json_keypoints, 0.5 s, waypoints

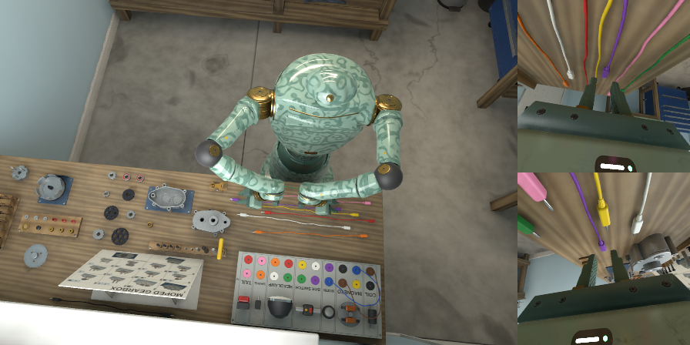R 403 -297 46, -2 -63 -78, 100 -3 0, 26. L 415 97 47, 1 62 -78, -100 4 1, 26. Base. Camera 800 -203 1477, -34 -2 -94, -7 100 1
{"right": {"points": [405.2, -221.0, 139.4, 380.3, -296.0, 46.2, 426.1, -297.5, 46.4]}, "left": {"points": [413.5, 22.5, 140.8, 392.1, 98.1, 47.3, 437.9, 96.5, 46.7]}, "base": [0.0, 0.0, 0.000]}

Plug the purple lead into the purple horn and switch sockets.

{"right": {"points": [405.8, -230.0, 98.4, 380.6, -314.2, 13.5, 426.4, -315.8, 13.8]}, "left": {"points": [413.6, 29.1, 100.2, 392.4, 114.4, 15.3, 438.2, 112.8, 14.6]}}
